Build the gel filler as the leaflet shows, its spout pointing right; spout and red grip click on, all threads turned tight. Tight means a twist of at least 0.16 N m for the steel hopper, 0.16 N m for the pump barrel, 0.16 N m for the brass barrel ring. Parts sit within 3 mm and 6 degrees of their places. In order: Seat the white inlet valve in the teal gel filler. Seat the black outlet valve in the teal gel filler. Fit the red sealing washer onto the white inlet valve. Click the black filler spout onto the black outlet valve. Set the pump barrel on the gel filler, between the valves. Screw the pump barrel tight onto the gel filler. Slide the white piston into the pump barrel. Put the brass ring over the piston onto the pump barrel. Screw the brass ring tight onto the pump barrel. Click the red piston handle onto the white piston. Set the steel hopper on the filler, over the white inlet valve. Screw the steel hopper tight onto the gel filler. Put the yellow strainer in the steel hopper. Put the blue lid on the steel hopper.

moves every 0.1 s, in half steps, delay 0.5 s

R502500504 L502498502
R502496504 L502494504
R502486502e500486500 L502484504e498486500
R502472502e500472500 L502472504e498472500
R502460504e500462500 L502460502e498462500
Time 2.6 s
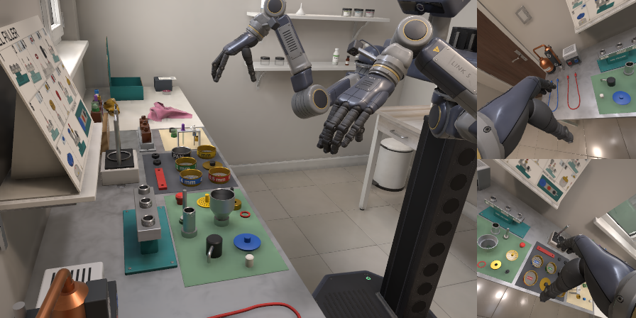C524 R499561540500600500402500480096t515488623i521606624m504606625r487607622l472604602e559574531 L555566427491600501578506562096t515512623i521394624m504394625r487393622l472396602e635554400

R502450504e498454502 L502452502e496458500
R502448502e498450502 L502448504e494454501
R500452502e498454500 L500450504e496454500
R500460504e500462500 L500458502e498460500
R502462504e500464500 L502462502e498464500
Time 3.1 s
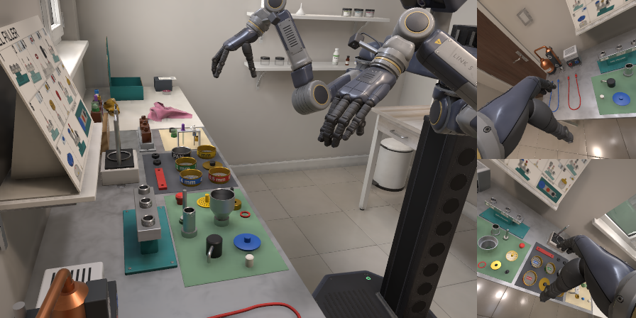C524 R499557540500600500402500480096t515488623i521606624m504606625r487607622l472604602e559571531 L555562428491600501578506562096t515512623i521394624m504394625r488393622l472396602e635551400

R502464504e500466500 L502464504e498464500
R502466502e500466500 L502464504e498466500
R502468502e500468500 L502466502e498468500
R502466502e500466500 L502464502e498466500
R502464504e500466502 L502464502e498466500
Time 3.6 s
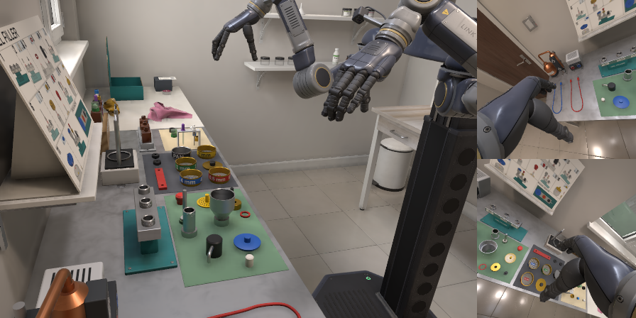C524 R499544541500600500402500480096t515488623i521606624m504606625r487607622l472604602e558558532 L555549427491600502578506562096t515512623i521394624m504394625r487393622l472396602e634539400

R502462504e500464502 L502462504e498462500
R502460504e500460500 L502460504e498460500
R502462504e500464500 L502462504e498462500
R502472504e502472500 L502472504e500470498
Le500482500
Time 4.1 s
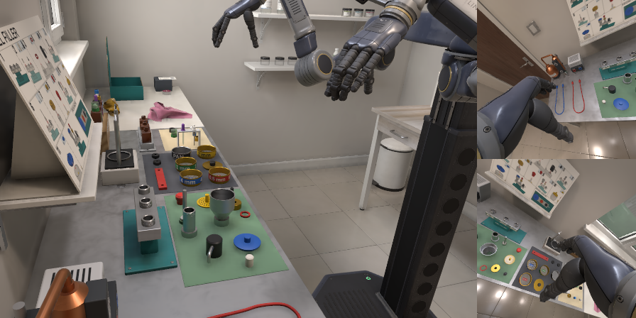C524 R499534540500600500402500480096t515488623i521606624m504606625r487607622l472604602e558549531 L555539427491600501578506562096t515512623i521394624m504394625r487393622l472396602e635529400

R502498502
hold
hold
hold
hold
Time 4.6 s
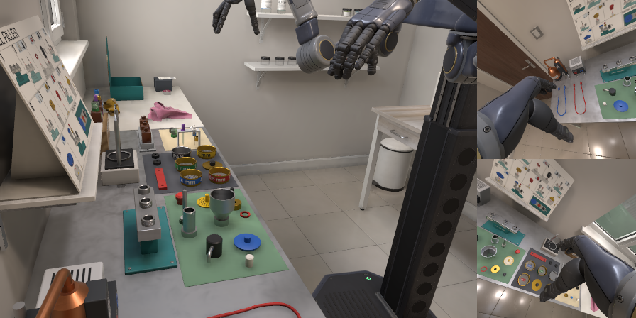C524 R499525541500600500402500480096t515488623i521606624m504606625r487607622l472604602e558539532 L555530428491600501578506562096t515512623i521394624m504394625r488393622l472396602e635519400

Le482514500
Le470534497
L500498502e464536500
Le478520500
hold
hold
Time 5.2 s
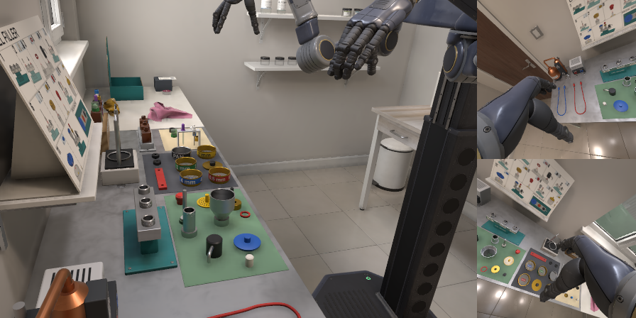C524 R499525540500600500402500480096t515488623i521606624m504606625r487607622l472604602e559539531 L555531428491600501578506562096t515512623i521394624m504394625r488393622l472396602e635518400

hold
hold
hold
B502502500
B507507501
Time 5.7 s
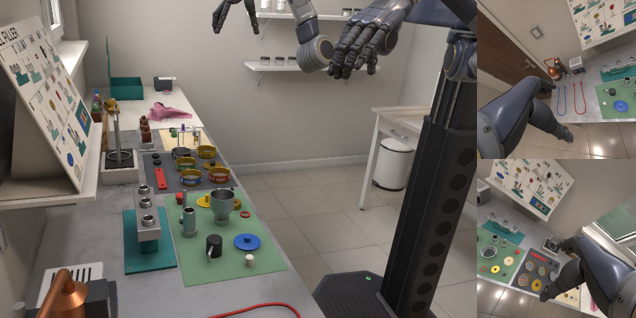C524 R499525540500600500402500480096t515488623i521606624m504606625r487607622l472604602e559539531 L555531427491600502578506562096t515512623i521394624m504394625r488393622l472396602e630525400

B514514503
R498500496 B521521504
B527528505
B533533506
B537537506
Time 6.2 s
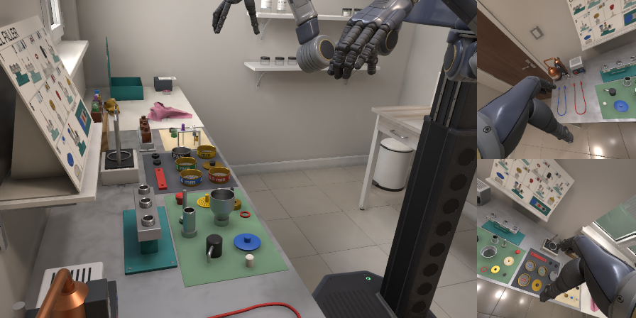C524 R499525540500600500402500480096t515488623i521606624m504606625r487607622l472604602e559539531 L555531427491600501578506562096t515512623i521394624m504394625r488393622l472396602e629524399

B541541507
B544544508
B546547508
B546548508
B547548509
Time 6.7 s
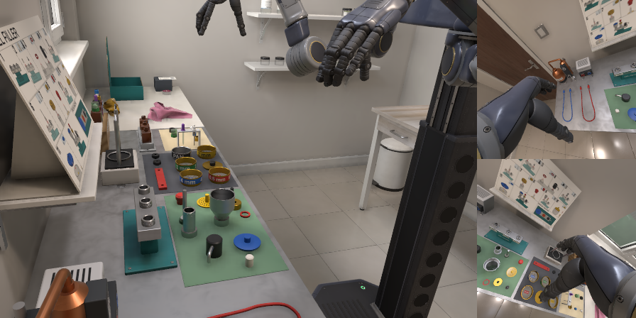C524 R487525520500600500402500478096t515488623i521606624m504606625r487607622l472604602e549539515 L545531408491600501577506564096t515512623i521394624m504394625r488393622l472396602e622524384

B546547509
B545545508
B542543507
B539539507
B535535506
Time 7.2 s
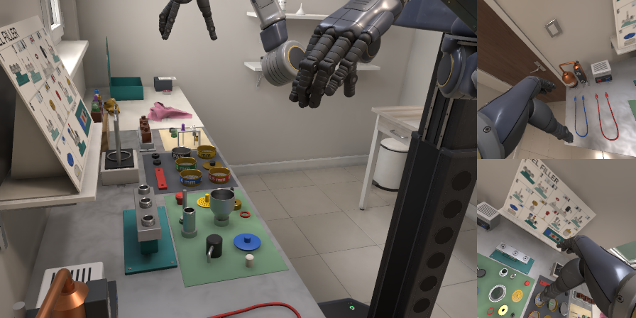C524 R468525485500600500403500475096t515488623i521606624m504606625r487607622l472604602e530539483 L530531375491600501575506566096t515512623i521394624m504394625r487393622l472396602e607524354

B530530505
B524524504
B517517504
B511511502
hold
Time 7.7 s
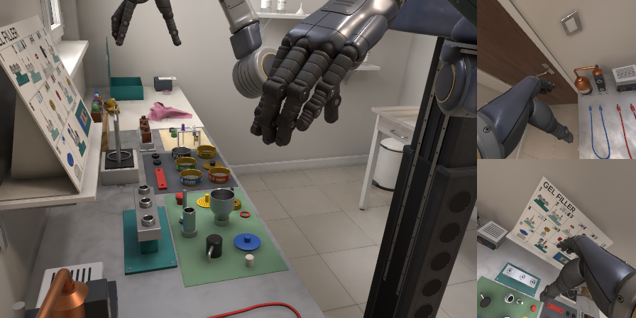C524 R452525451500600500404500472096t515488623i521606624m504606625r487607622l472604602e513539450 L516531343491600501573506568096t515512623i521394624m504394625r487393622l472396602e594524324

hold
hold
hold
hold
hold
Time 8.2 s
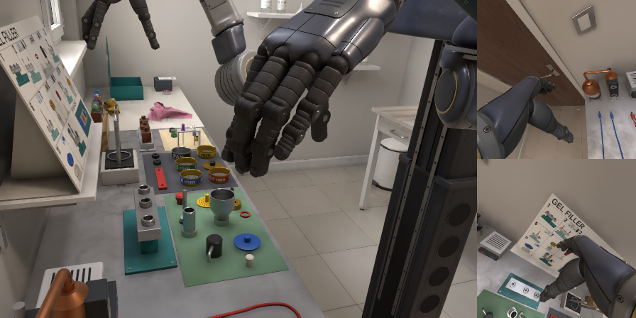C524 R445525437500600500404500471096t515488623i521606624m504606625r487607622l472604602e505539434 L511531329491600501572506569096t515512623i521394624m504394625r487393622l472396602e588524309

hold
hold
hold
hold
hold
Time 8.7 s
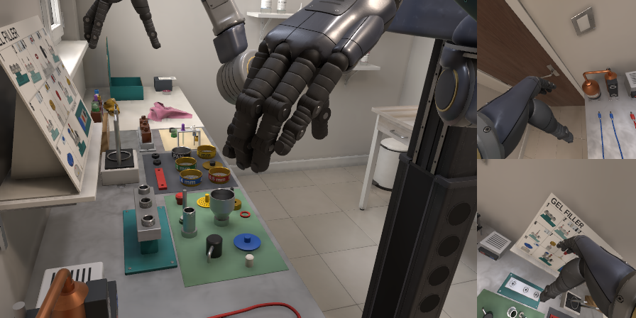C524 R445525437500600500404500471096t515488623i521606624m504606625r487607622l472604602e505539434 L511531330491600501572506569096t515512623i521394624m504394625r488393622l472396602e588524309

Ri499500500m500495500r500499500
Ri497500500m500471496r500482501l500495503
Ri495500500m501446477r501452490l503467506
Ri495500500m502447460r502437461l507440489
Rm502468455r502456449l507442460
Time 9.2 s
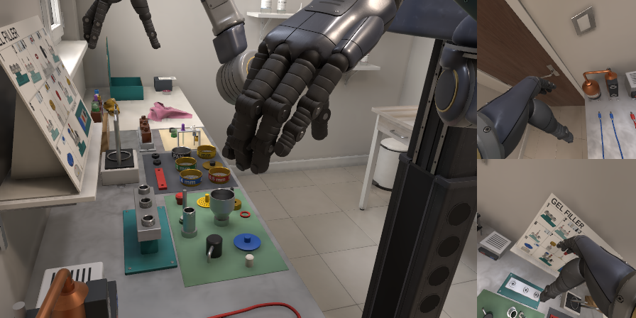C524 R445525437500600500404500471096t515488623i521606624m504606625r487607622l472604602e505539434 L511531330491600501572506569096t515512623i521394624m504394625r487393622l472396602e588524309

Rr501482461l502470454
Rr501498480l501495469
Rm500500496l501501491
Rm500500499r500500495l501500498
Rr500500498l500500498
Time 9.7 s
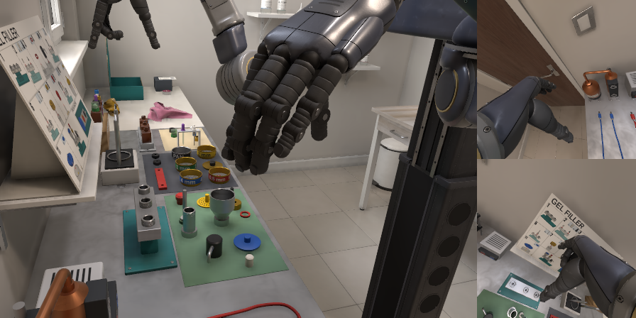C524 R445525437500600500404500471074t515488623i516605624m505548595r489547598l477556602e505539434 L511531330491600501572506569096t515512623i521394624m504394625r488393622l472396602e588524309

Rl500500498
hold
hold
hold
hold
hold
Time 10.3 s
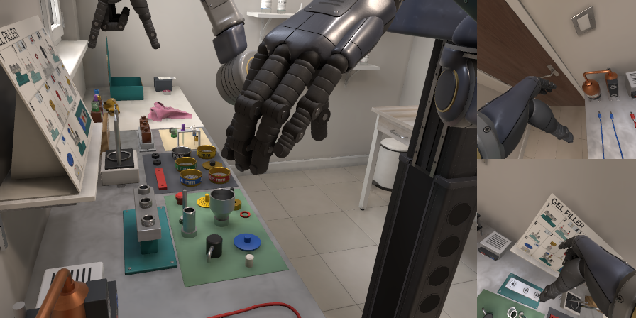C524 R445525437500600500404500471072t515488623i515605624m506544575r490540566l479539561e505539434 L511531330491600501572506569096t515512623i521394624m504394625r487393622l472396602e588524309

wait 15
R502502504502502502500
R503510508504504504500
R503518510507504505500e499530508
R505524511511506507500e499540512
R510530513513508509500e502548514
R512536515515510510500e506560517
R517542512517508512500e509570523
R523546509520506516500e515576528
R529550505522502516500e522580532
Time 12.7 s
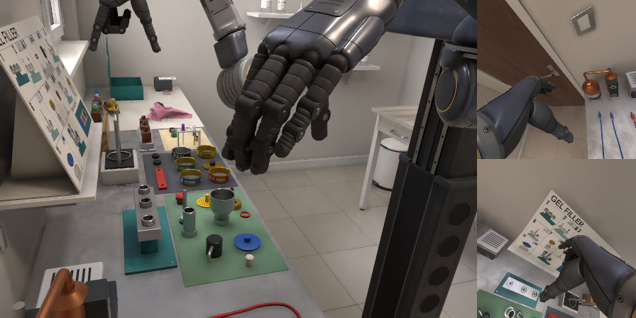C524 R445527438498600504404499473072t515488623i515605624m506544575r490540566l479539560e505542434 L511531330491600501572506569096t515512623i521394624m504394625r487393622l472396602e588524309

R534552500522498516500e526580537
R542556495520496516500e531582543
R549558492520492516500e537578546
R557558488518486514500e542574550
R561558487515482510500e546566551
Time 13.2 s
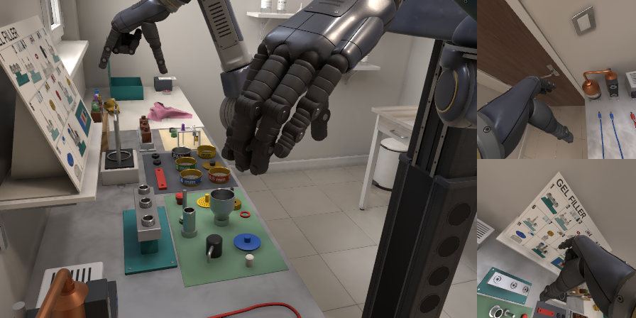C524 R448538441487597520402491480072t515488623i515605624m506544575r490540566l479539560e508560440 L511531330491600501572506569096t515512623i521394624m504394625r488393622l472396602e588524309

R565556487511482507500e548558549
R567554486509480505500e548550549
R567550488506480503500e546544547
R563544491504482502500e543534541
R558536493502484500500e538526536
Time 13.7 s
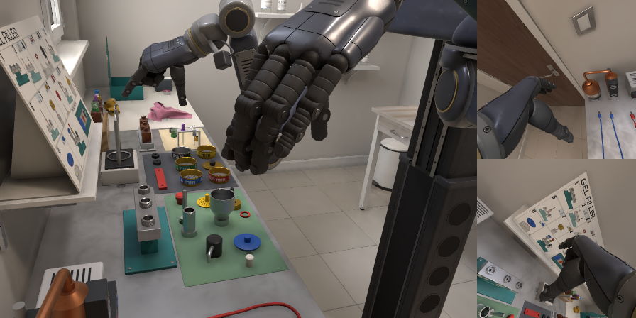C524 R460553439470588537406481471072t515488623i515605624m506544575r490540566l479539560e517582452 L511531330491600501572506569096t515512623i521394624m504394625r487393622l472396602e588524309

R550530496502484498500e533520528
R540522499500488496500e527514521
R528514499500492496500e518508514
R516508500500496498500e509504509
Re502502504
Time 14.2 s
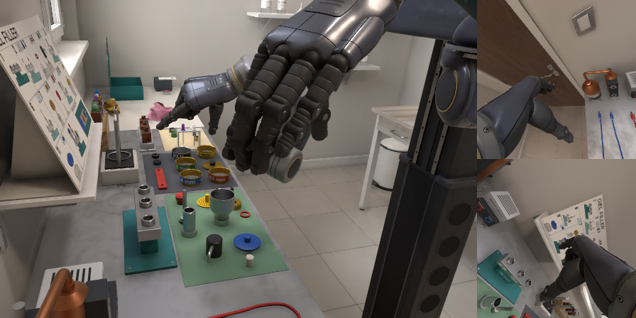C524 R479569435458583537415479451072t515488623i515605624m506544575r490540566l479539560e533597467 L511531330491600501572506569096t515512623i521394624m504394625r487393622l472396602e587524309

R502500504
hold
hold
hold
hold
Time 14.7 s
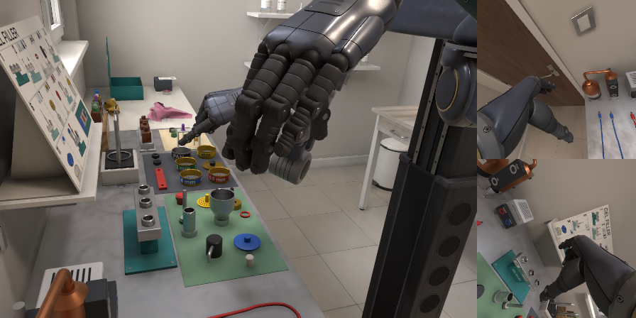C524 R487573434457584533419480444072t515488623i515605624m506544575r490540566l479539560e538600471 L511531330491600501572506569096t515512623i521394624m504394625r487393622l472396602e588524309

R502498504
hold
hold
R502500504
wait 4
R500504504498500500500
R500514504496500498500
R500524504494502497500
R501534506491504495500
R503544508487504493500
